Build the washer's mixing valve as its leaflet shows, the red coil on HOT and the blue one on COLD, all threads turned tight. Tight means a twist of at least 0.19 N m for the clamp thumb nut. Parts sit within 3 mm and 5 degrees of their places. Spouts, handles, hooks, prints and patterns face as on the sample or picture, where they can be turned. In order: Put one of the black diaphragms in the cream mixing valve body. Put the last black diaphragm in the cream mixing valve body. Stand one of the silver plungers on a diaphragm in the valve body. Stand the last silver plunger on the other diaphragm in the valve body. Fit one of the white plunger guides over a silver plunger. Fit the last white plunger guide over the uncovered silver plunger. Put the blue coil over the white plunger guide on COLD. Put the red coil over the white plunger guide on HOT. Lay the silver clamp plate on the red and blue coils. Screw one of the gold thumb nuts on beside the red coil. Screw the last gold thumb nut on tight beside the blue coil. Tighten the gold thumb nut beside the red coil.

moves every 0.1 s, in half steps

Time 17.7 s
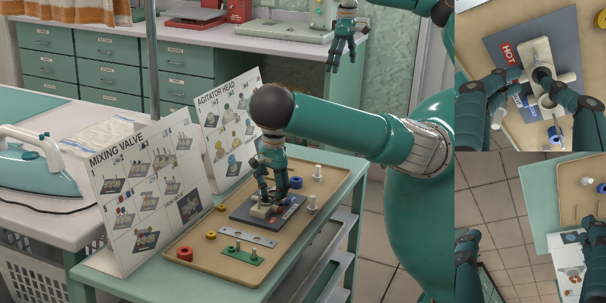C524 R594621699500600500439500420126t500425646i512574647m488574647e666579688 L532685592499600501435499576024t500522645i512481647m488481647e524598522

hold
L504512494
L504506496t500496500
L502502496
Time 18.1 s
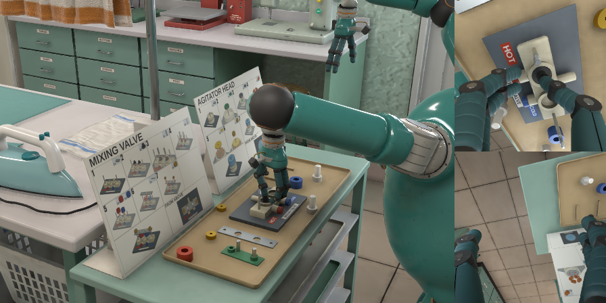C524 R594621699500600500439500420126t500425646i512574647m488574647e666579688 L532685592500600501435499576023t500521646i512481647m488481647e524598522

L502496498
L500494498
Lt500499499
L500498502t500502500
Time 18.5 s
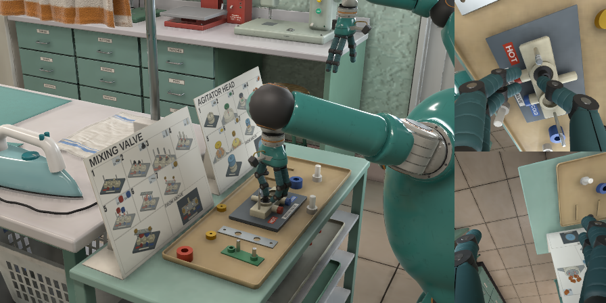C524 R594621699500600500439500420126t500425646i512574647m488574647e666579687 L532684592501600499435501576019t500517646i512481647m488481647e525597523

Lt500503500
hold
L500504498
L502508496
